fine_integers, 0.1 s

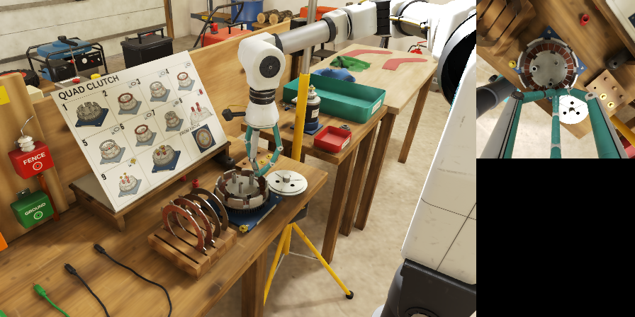R 428 -220 77, 0 0 -100, 21 -98 0, 0, tips 0 -5 199, 5 3 200, -5 3 199. Base. Camera 59 414 591, 48 -69 -54, -82 -57 0
42766,-21959,7674,31233,3351,-36,0,0,-534,19932,524,317,19973,-461,322,19940,0,0,0

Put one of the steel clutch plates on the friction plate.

42929,-20929,11703,31282,3011,-50,0,0,-684,19832,424,267,19823,-461,322,19841,2,3,1
